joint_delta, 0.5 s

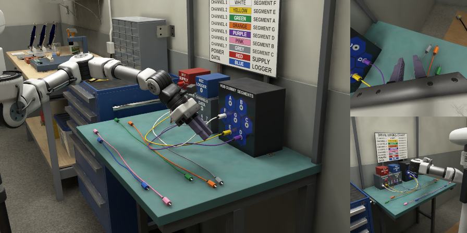R joints -56 100 91 109 98 44 -25, 846 -78 121, 58 -40 -70, -58 -82 -1, 23. Torso joints 603. Base. Camera 569 -1188 563, 15 94 -32, 98 -17 -4

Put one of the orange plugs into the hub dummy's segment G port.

R575429491435359510790500 B500500500
